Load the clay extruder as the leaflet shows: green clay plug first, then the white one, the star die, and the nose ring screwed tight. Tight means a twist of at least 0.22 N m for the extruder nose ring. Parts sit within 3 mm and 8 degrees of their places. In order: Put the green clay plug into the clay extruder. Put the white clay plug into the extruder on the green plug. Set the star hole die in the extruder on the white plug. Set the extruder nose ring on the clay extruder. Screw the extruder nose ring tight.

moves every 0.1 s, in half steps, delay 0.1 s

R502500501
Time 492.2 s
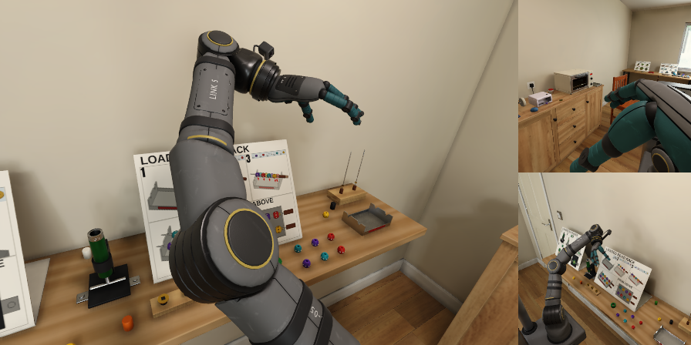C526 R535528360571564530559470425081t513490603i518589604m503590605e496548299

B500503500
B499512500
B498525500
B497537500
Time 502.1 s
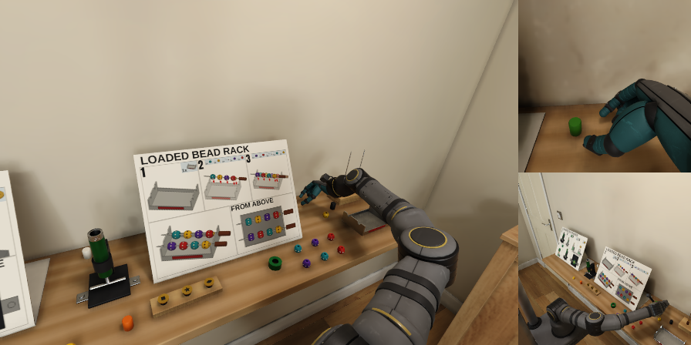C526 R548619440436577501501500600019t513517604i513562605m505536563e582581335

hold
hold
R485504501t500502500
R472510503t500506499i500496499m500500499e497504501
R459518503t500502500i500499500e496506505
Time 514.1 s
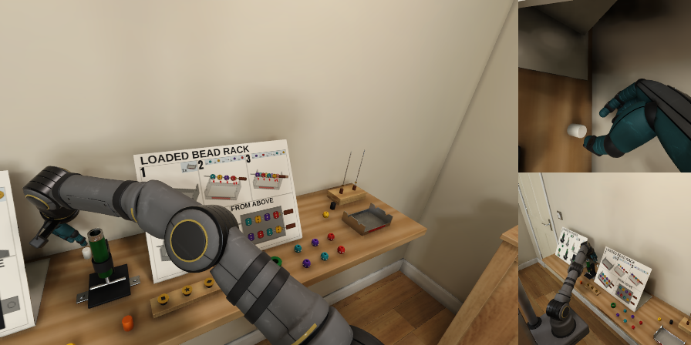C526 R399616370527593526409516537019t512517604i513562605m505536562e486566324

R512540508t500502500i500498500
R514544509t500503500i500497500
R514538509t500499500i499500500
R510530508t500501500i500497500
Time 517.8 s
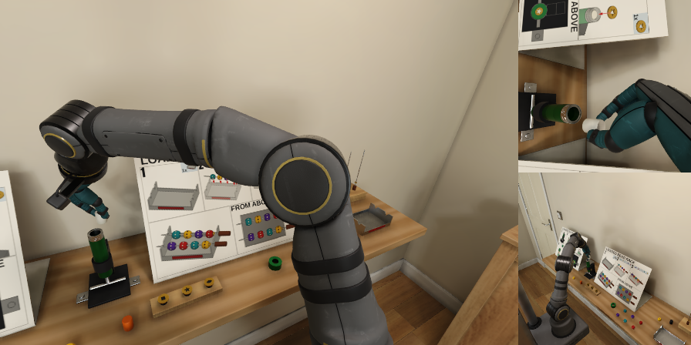C526 R428581353526593525409515538007t513525604i513551605m505538553e516533311

R492512487
R496514492
R499514497
R502516501
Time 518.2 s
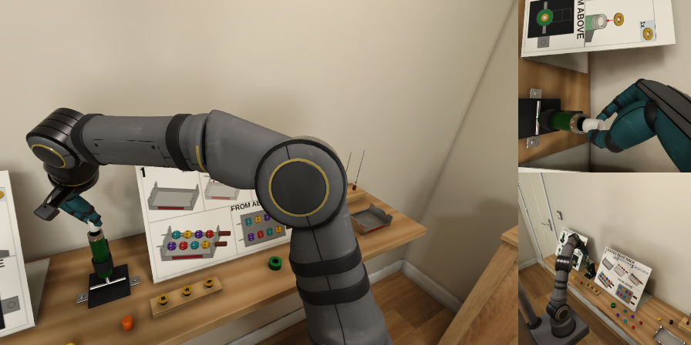C526 R426584350526593525409515538007t513525604i513551605m505538553e515533311

R502514501
R501510503
R501504503
hold
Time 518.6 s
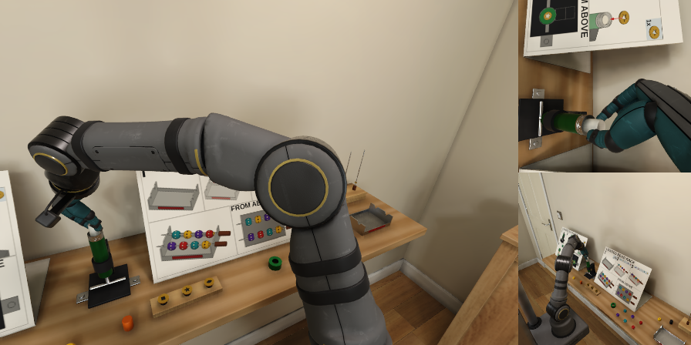C526 R426586350526593525409515538007t513525604i513551605m505538553e515533311

hold
hold
Rt501509497i501493498
Rt501500500i500504501m500500501
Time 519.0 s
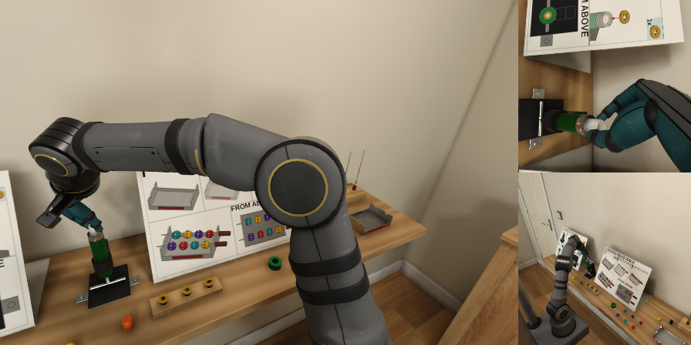C526 R426586350526593525409515538007t513525604i513551605m505538553e515533311

Rt500488502i499518502m500499504
Rt499473502i498531500m500497505
Rt500469499i500530497m500499504
Ri501520496m500500505
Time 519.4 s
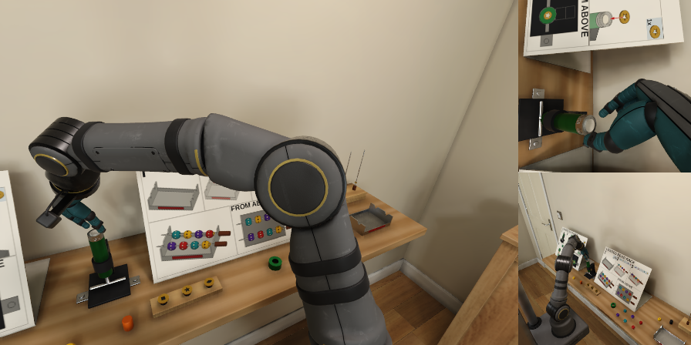C526 R426586350526593525409515538027t513513607i512569608m505536557e515533311

Rt500488497m500501505
hold
hold
hold
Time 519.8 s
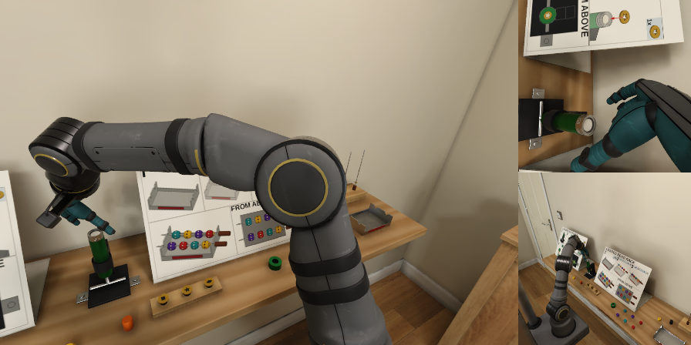C526 R426586350526593525409515538060t513490603i513589604m505537563e515533311

R506478502500502500500t500507501i500491500
R512464502497508503500t500511497i500484491
R536476506492528510500t500514491i500484487
R562506510486548516500t500512488i500489489
R585538511482562522500t500510489i501490495
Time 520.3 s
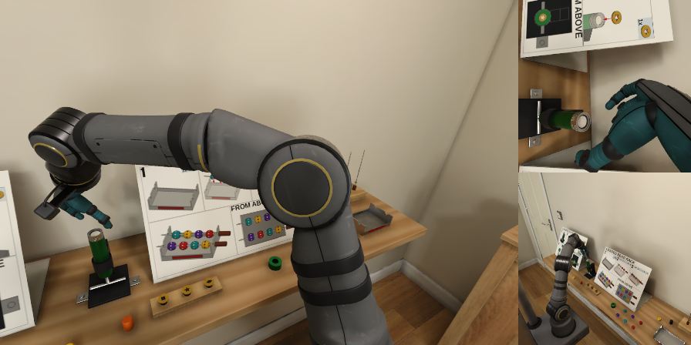C526 R428583350526594523410514542040t513502601i513572596m505537563e516532310

R594558510484568524500t501511494i501496499
R600570504487570525500i501495500
R604578498492570523500t500501499i501496499m500500499
R606582493495566522500i500498500
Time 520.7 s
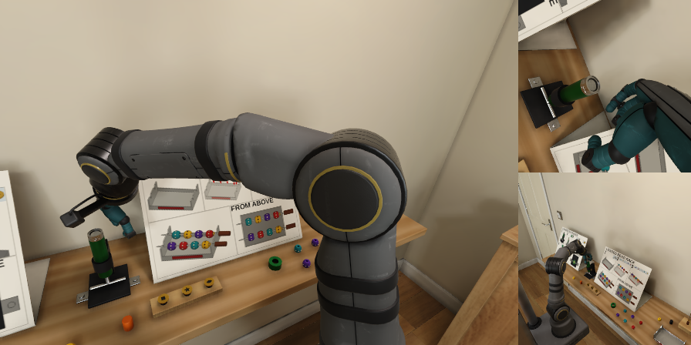C526 R442591351518598506430509571023t514515591i514564592m505537563e525528300

R604586490498560518500i500499500
R602586490501554517500t500502499i500497499m500500499
R599582488501550515500t501504500i499500500m500500501
R583568490502542513500t500502500i500499500m500500501
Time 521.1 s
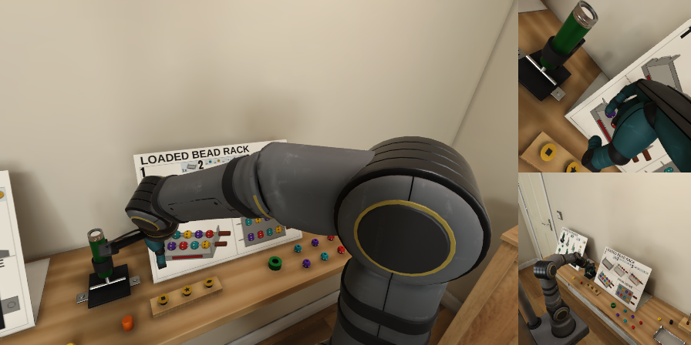C526 R459605349507600500459503591022t513514590i514561591m505537562e531526288

R563552493501532509500t500501501i500502501e504504463
R539532498503518505500t500501500e497502478
R519516500e496502488
hold
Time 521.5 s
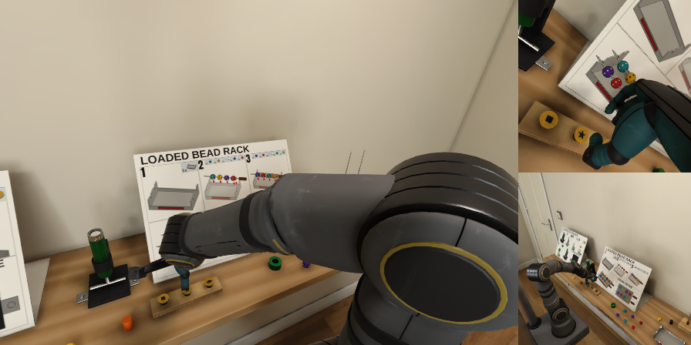C526 R471615348500600500478500598020t514517591i514561592m505537563e532527282

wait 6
R499500502
hold
hold
hold
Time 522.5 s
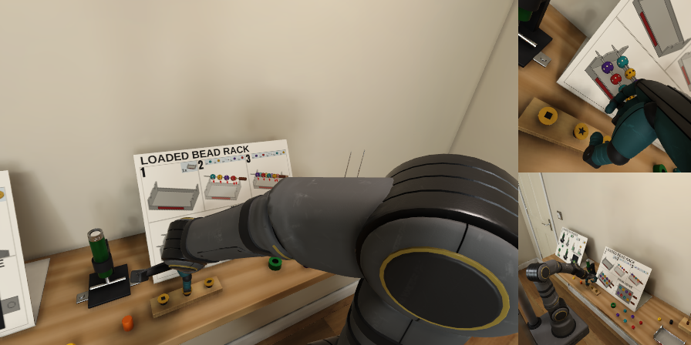C526 R471616347500600501479499598019t514517590i514562592m505537563e532527281

R500512500498502499500
R500528500
R500542500
R502548501
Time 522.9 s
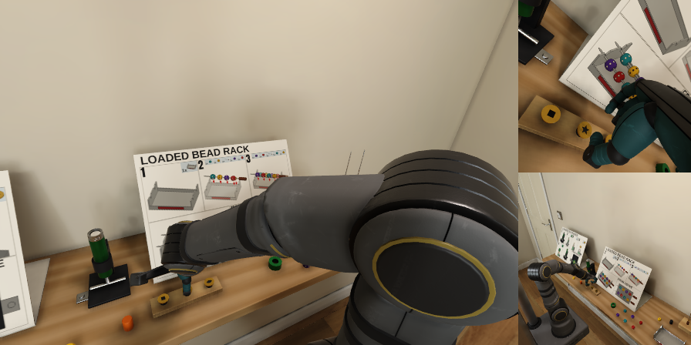C526 R471618347501600500480500598019t514517590i514562592m505537563e531527283

R502542501
R500534500
R500520500
hold
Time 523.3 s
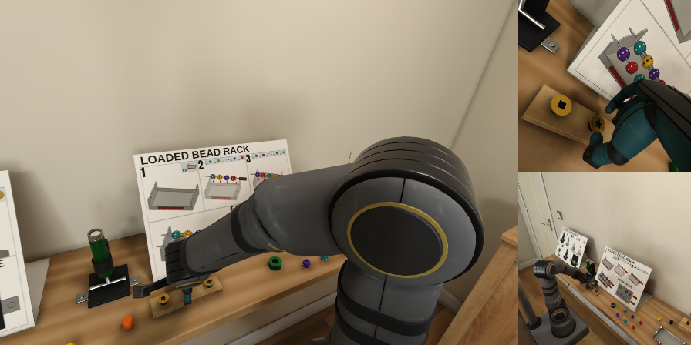C526 R471625347501600500480500598019t514517590i514562592m505537563e529527289

hold
Rt500503500i500497500
Rt500505500i500495500
Ri500495500
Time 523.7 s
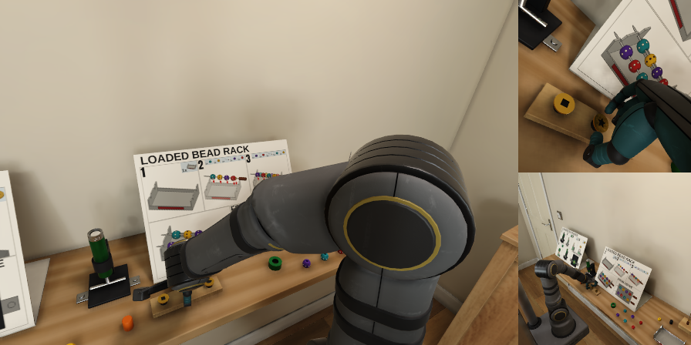C526 R471626347500600500480500598017t514519590i514560592m505537563e529527291

Rt501503500i501495500
Ri501495500
Rt501502500i501495500
Rt500502500i500495500
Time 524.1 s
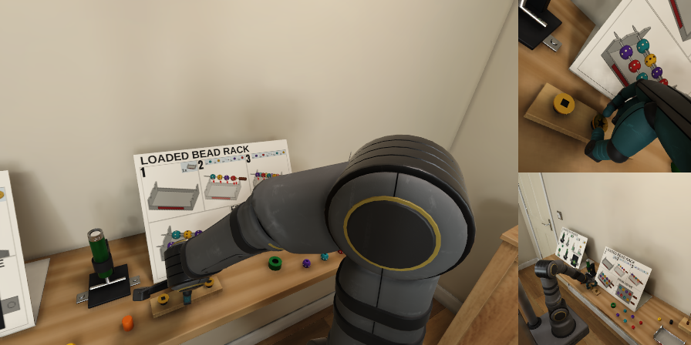C526 R471626347500600500480500598010t515523590i515554592m505537563e529527291

Rt500499499i500499499
Rt500502499i501497498m500500499
Rt500503498i501497498m500500497
Rt500505499i500496499
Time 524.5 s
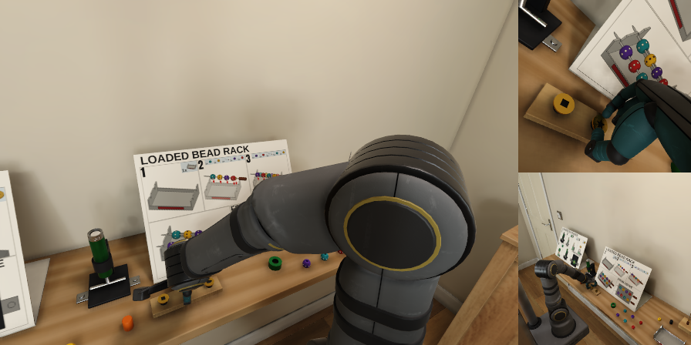C526 R471626347500600500480500598010t515522590i515553591m505537562e529527291

Rt500505498i500494498m500500497
Rm500500497
hold
Rt500506497i501493497m500500497
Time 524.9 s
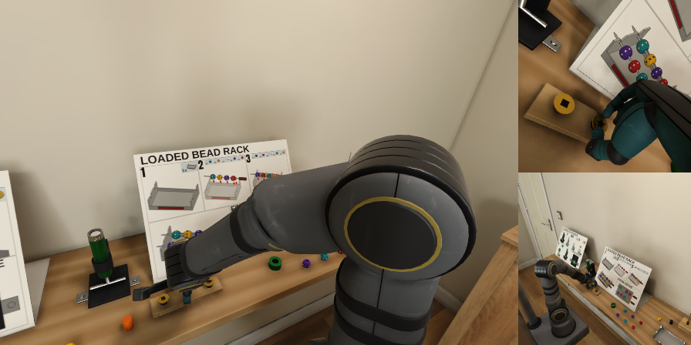C526 R471626347500600500480500598009t515523591i515553592m505537558e529527291

Ri501492497
Rm500500497
R499490502
R497472503m500500498
R484450505499500502500i501493497m500501498
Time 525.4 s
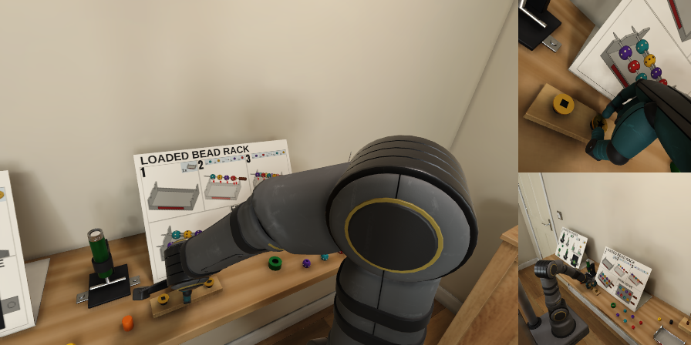C526 R471625347500600500480500598009t515523591i515553592m505537554e529527290

R466432508498500506500t500503498i501495497
R444428511497500508500t500502499i501496498m500500501
R424430515497500509500
R411432515497500508500m500500502
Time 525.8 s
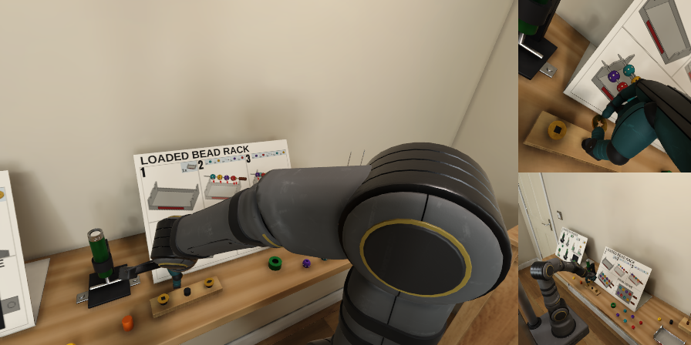C526 R465614348498600499480500598009t515523591i515553592m505537553e530527286

R406432515498500506500
R409426514t500503498i501495497
R414420512500498500500t500504498i501494497m500500499
R419420509501498496500t500505498i501493497
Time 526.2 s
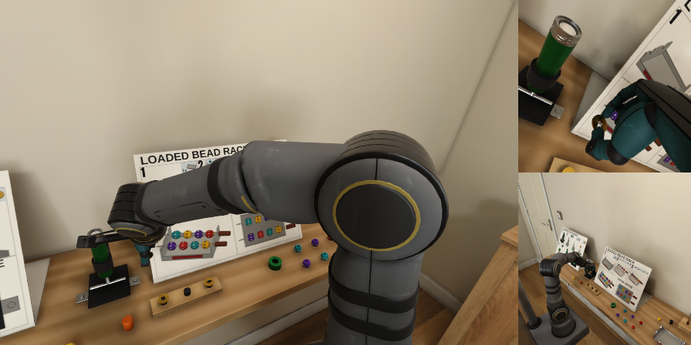C526 R449603350495600498480501598009t515523591i515553592m505537555e527527295

R426424507502498494500
R437434506502498494500m500500499
R449448506502498494500t500506497
R467464504t500505498
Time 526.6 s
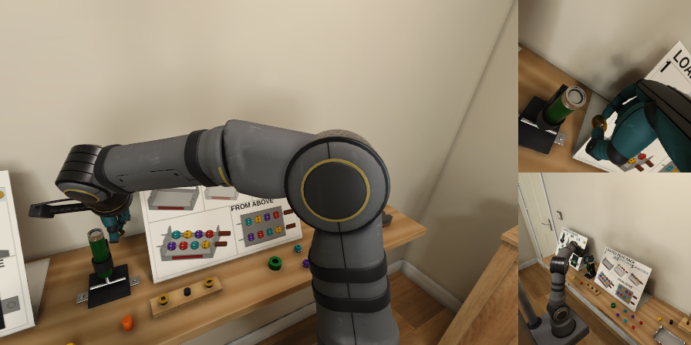C526 R437590351498600499479501598009t515523591i515553592m505537553e522530306

R482480503t500504498i501494497
Rt500502498i501496498
Rm500500501
hold
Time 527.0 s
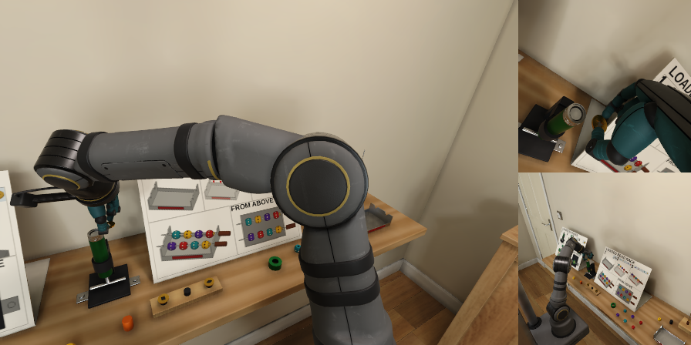C526 R434587351500600499478500598009t515523591i515553592m505537553e519531309

Rm500500502
R499500502
R490502499500506500500
R480504498500512500500
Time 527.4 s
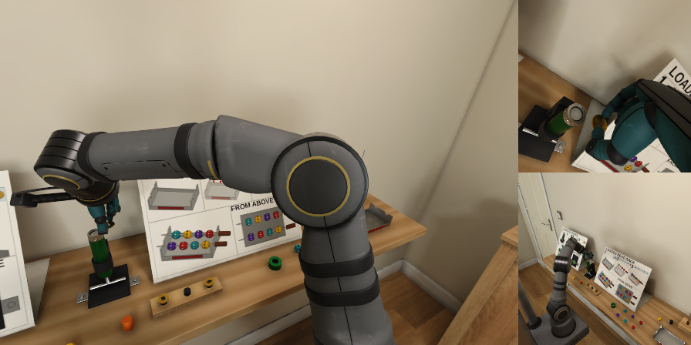C526 R434587351500600500478500598009t515523591i515553592m505537555e519531309

R470506494500516500500
R470510496500518500500
R474512496500514500500
R484514497500510500500
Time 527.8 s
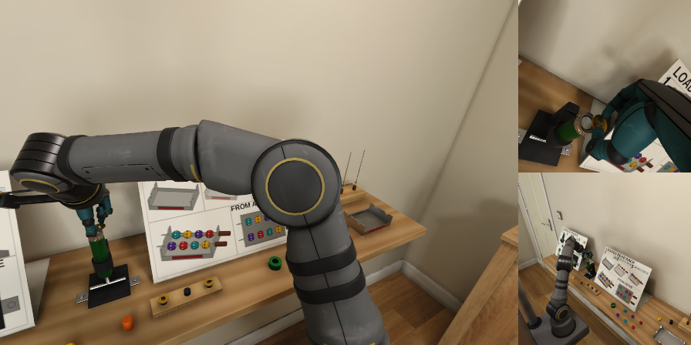C526 R429588350500600499487501599009t515523591i515553592m505537555e514534312

R492514499500506500500
R498512499
R499510502
hold
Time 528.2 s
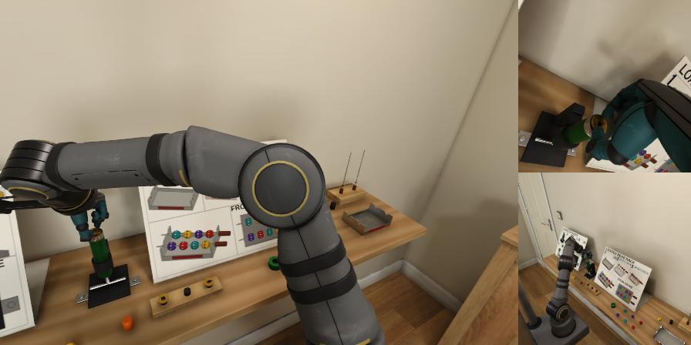C526 R427591350500600500491500600009t515523591i515553592m505537555e510536314

hold
Rt500503499i501495498
Rt500503498i501494497m500500499
Rt500504498
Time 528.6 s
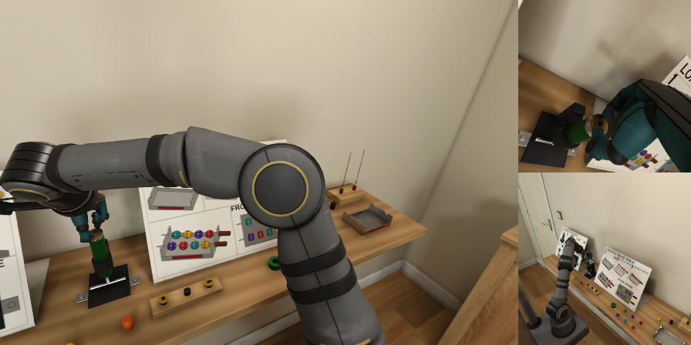C526 R427591350500600500491500600009t515523591i515553592m505537555e510536314

R502500501t500506497i501493497m500500498
Ri501492497
hold
Rt500504498i501494498
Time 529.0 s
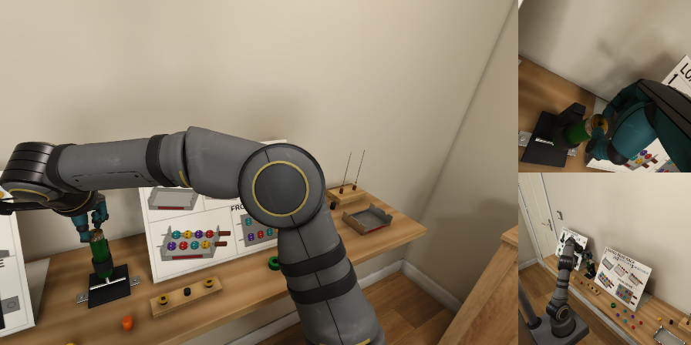C526 R427591350500600500491500600009t515523591i515553592m505537553e510536314

Rt500505497i501493497
hold
hold
Rt500502499i501497499
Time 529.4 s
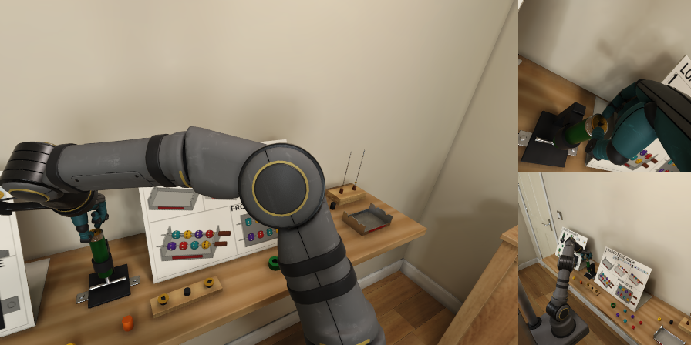C526 R427591350500600500491500600009t515523591i515553592m505537553e510536314

Rt499500500i501500500
Rt500499500i500501500
Rt500498500i500502500
Rt500497500i499503500
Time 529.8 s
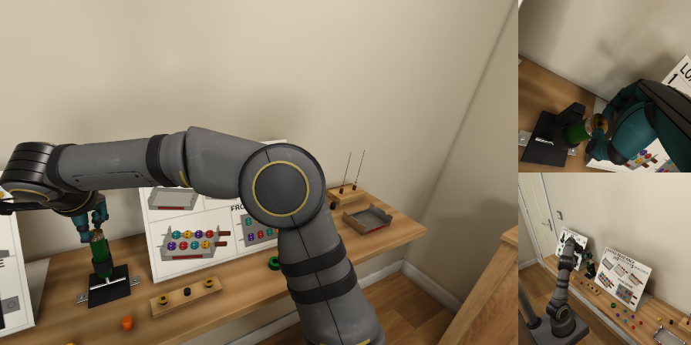C526 R427591350500600500491500600010t514523591i515553592m505537553e510536314

Rt500497500i499504500
hold
Rt500501500i500503500m500500502
R504490501t499496500i499506500m500500505
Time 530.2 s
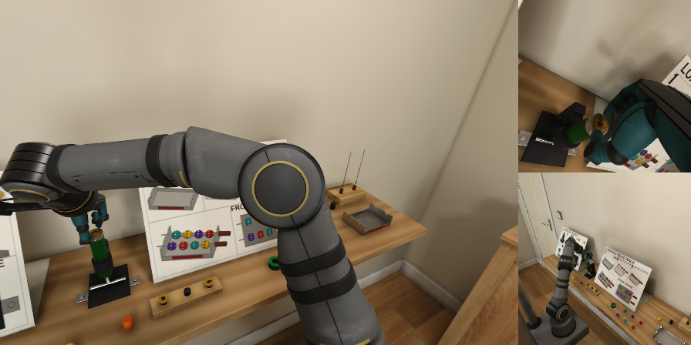C526 R427591350500600499491500600015t514520591i514557592m505537553e510536314

R506472502t499493500i499508500
R509456503m500500505
R514450502m500499504
R514460502m500499504
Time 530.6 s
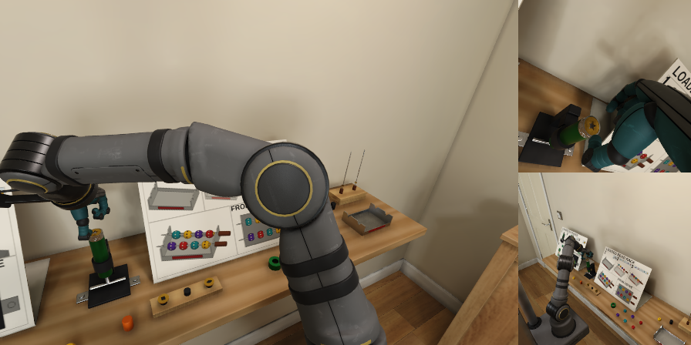C526 R428587350500600500491500600025t513514591i513565592m505537559e511535313

R510476501
hold
R502496501
hold
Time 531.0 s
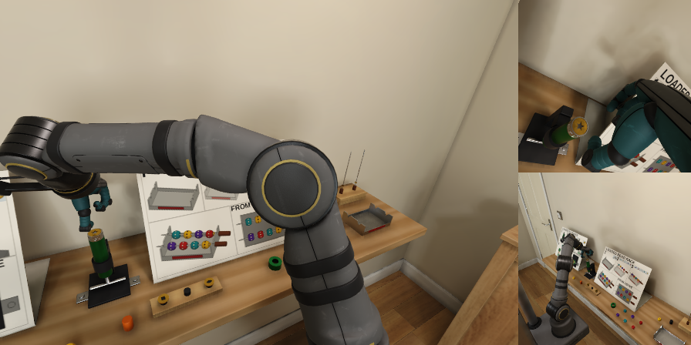C526 R429583350500600500491500600025t513513591i513565592m505536562e512534312

hold
Ri500501502m500500501
Rt500496506i500506508m499501510
Rt502489512i502515512m498510527
Rt500481512i502518510m498534539
Rt501482506i504513504m499550530
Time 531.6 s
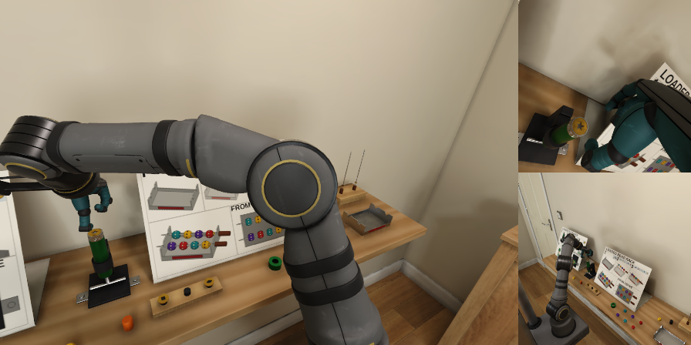C526 R429583350500600500491500600034t514508597i513574600m505537575e512534312

Rt499488501i503505501m500536515
Rt499494499i502503499m500520501
Rm500510499
hold
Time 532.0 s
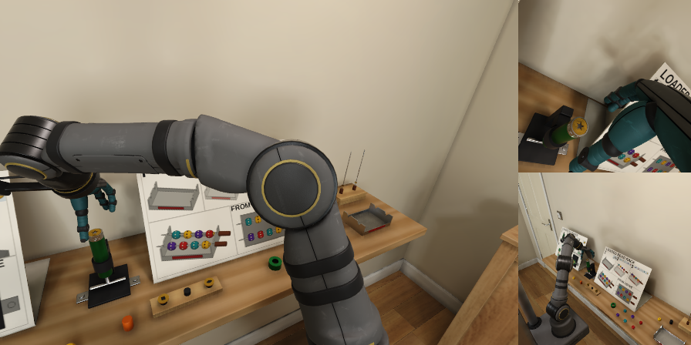C526 R429583350500600500491500600081t514490604i517587605m503583606e512534312

R513502506499498502500t499506501i501492501m500493500
R534508513499492504500t499512501i500486501m500488500
R563516521500486506500t500514501i500485501m500488500
R593524531500480506500t500512500i500494500m500490500
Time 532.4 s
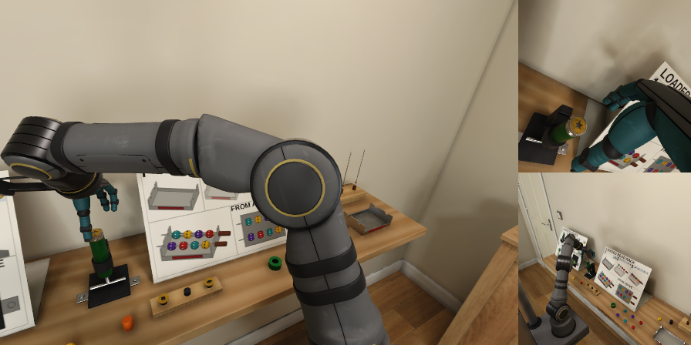C526 R431583351499600499490501599073t513495604i518580605m503581605e514533311

R613532535500478506500t500505500i500495500m500495500
R622538538498476506500i500499500m500499500
R625542537498476506500t500505500i500496500m500499500
R624542539499478504500t500502500i500499500m500498500
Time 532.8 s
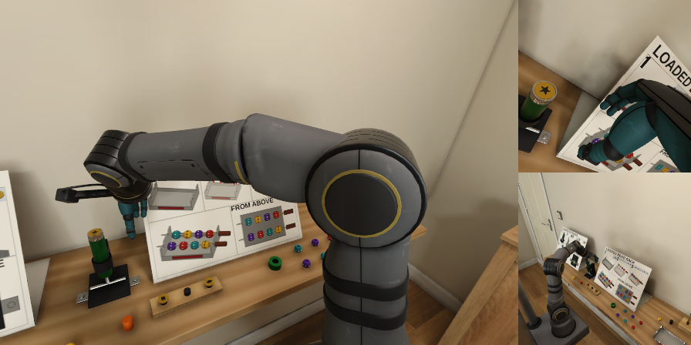C526 R447588356495600499477500597054t513505605i518572605m503573605e527527297

R625540537501480504500t500503500i500497500
R623542536501480503500t499500500i501500500
R623544534500480500500t499500500i500501500
R622546532501480498500t500499500i500501500
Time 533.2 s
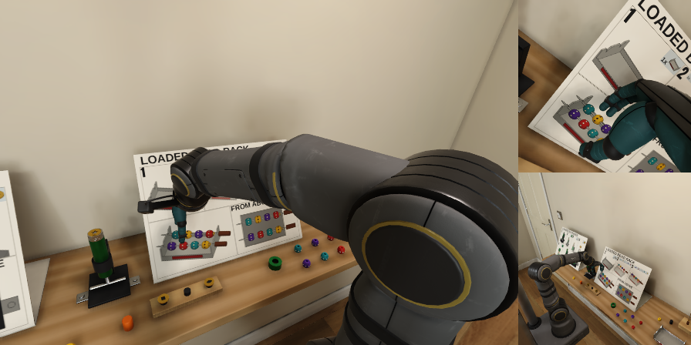C526 R468595362493600498465500594049t513508605i518570605m503571605e533527283

R623548530501480498500
R623548528501480496500
R623550528502480494500
R623552528502480494500
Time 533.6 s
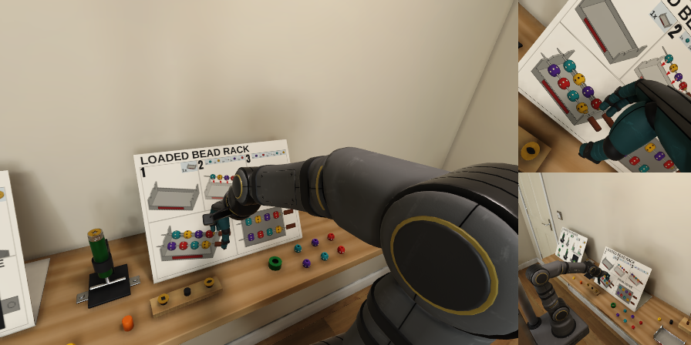C526 R488603367493600497455500589050t512508605i518571605m503571605e538527281

R622552526504482493500
R620550525504482493500
R609544521505484491500
R589538519504488493500
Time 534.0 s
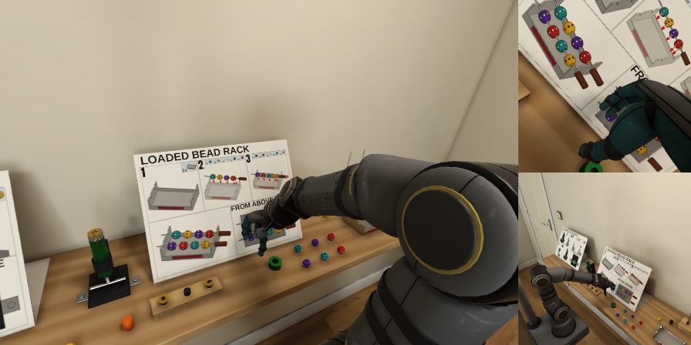C526 R508612371496600498445499584050t512508605i518571605m503571605e542527285

R561526514504492495500
R534514507501496496500
hold
hold
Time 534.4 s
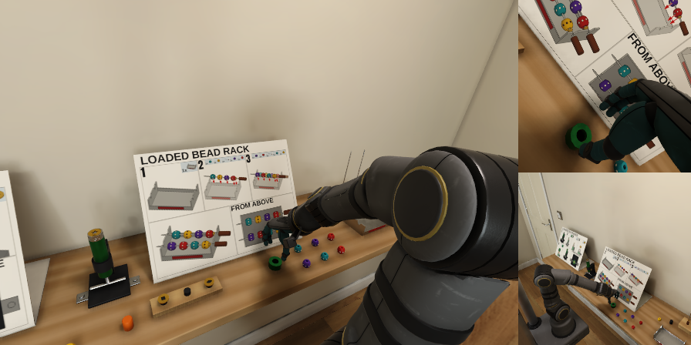C526 R520617373499600500440499580050t512508605i518571605m503571605e542527289

R501500503
hold
R499502502t500503500i500497500m500497500
R500514500i500498500m500499500
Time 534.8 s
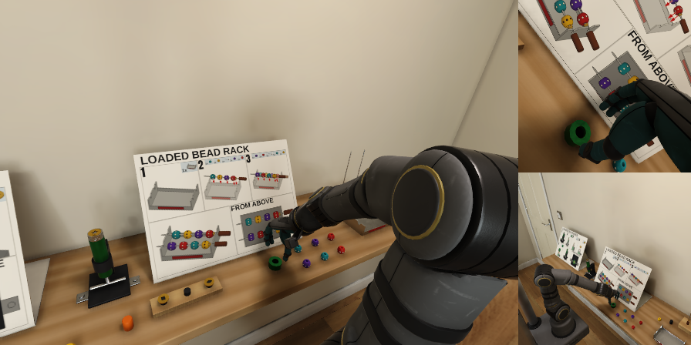C526 R521617374500600500440500580050t512508605i518570605m503571605e542527289

R498528499t501509500i500494500m500497500
R498542499t500501500i500499500m500499500
R498548499t500507499i500495499m500496499
R501544498501500498500t500498500i500501500m500499500
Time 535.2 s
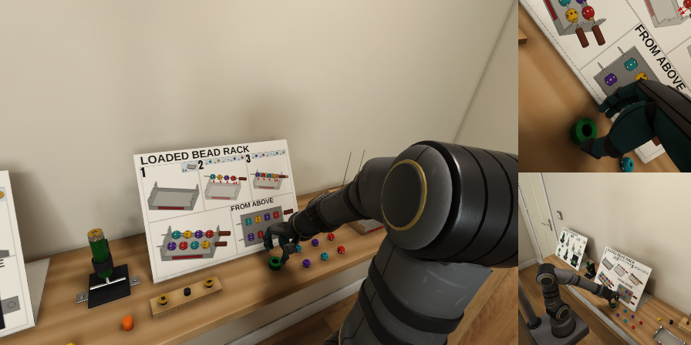C526 R521621373500600500440500580042t513513605i518566605m503568605e541526292

R502534501t500501500i500498500m500498500
Rt500504500i500496500m500496500
Rt500504500i500495500m500495500
R500502500t500504500i500496500m500495500
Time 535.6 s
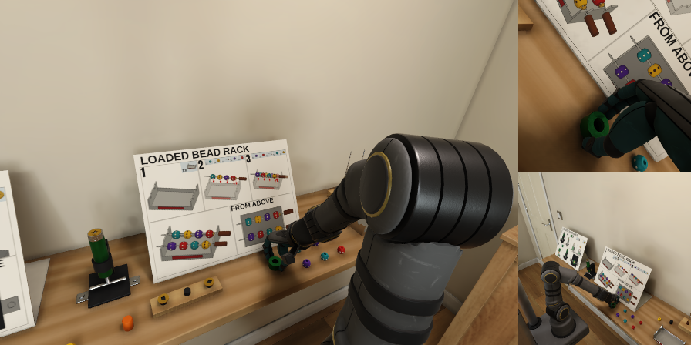C526 R521627373500600500440500580035t513516604i518563605m503564605e538527296

Rt500499500i500499500m500496500
Ri500501500m500496500
Rm500496500
Rm500495500
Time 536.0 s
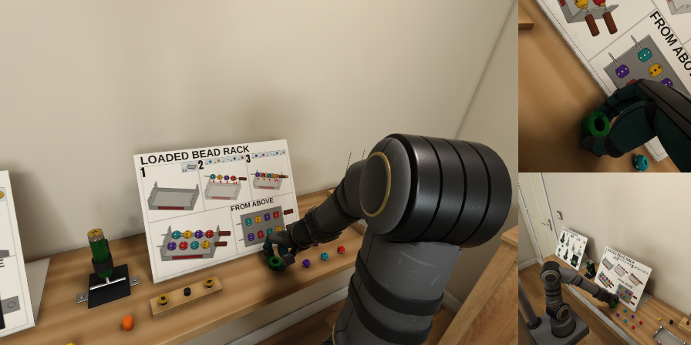C526 R521627373500600500440500580033t513515604i518562605m503559605e538527297

R497496501t500504500i500498500m500500499
R491478501497496501500t500510498i500495499m500500499
R479454501497488501500t500509499
R453432503497476503500m500497500
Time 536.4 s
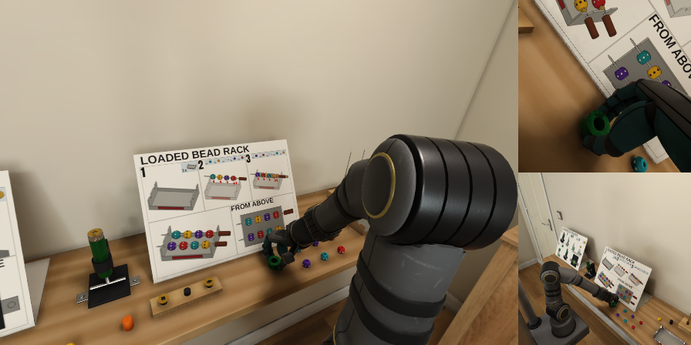C526 R520625373500600500439500580030t513518604i518561605m503559605e538527296

R425420505496462505500t501508499i500494499m500496499
R399422505494450506500t501509498i500493499
R387428505491444508500t501511498i499492499m500496499
R379436504489440507500t501513497m500496499
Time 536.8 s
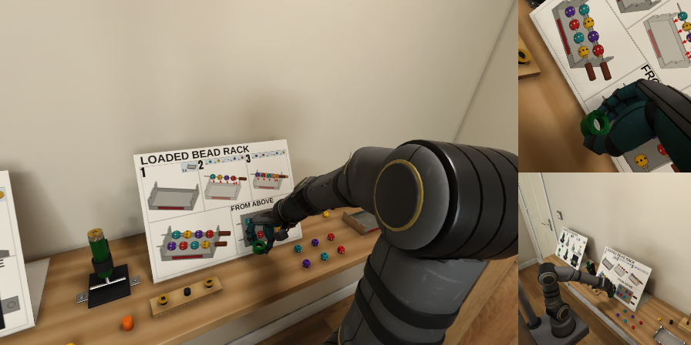C526 R507613373498600497423500564029t513518604i518560605m503558605e540526293

R375440503490438505500t501514497i499491498m501495499
R374440500492438504500
R374440498492440504500t501516496i500489497m500493498
R373440494495440503500
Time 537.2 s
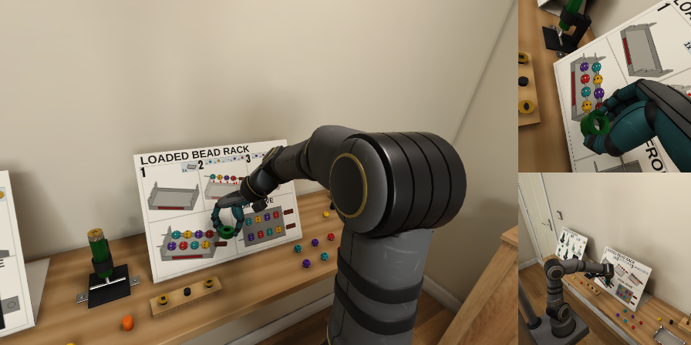C526 R487602374498600491406501534028t513518604i517560605m504558605e532527300

R374442492497442503500
R374442486499442502500
R373446481499442502500
R374452473504440501500
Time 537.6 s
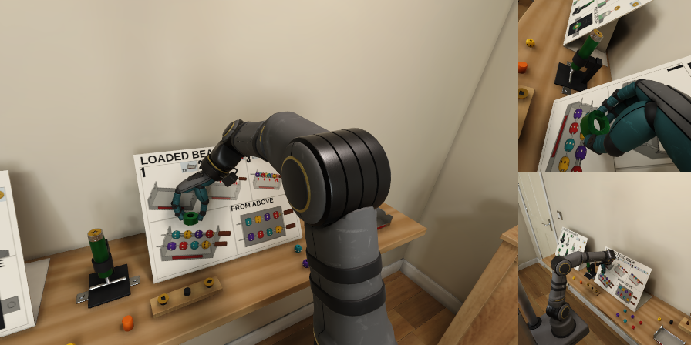C526 R466592372501599489400501500027t513518604i518560605m503557605e522530308

R372460466506440502500
R373466458508438503500
R375474452509438505500
R376480448509438505500
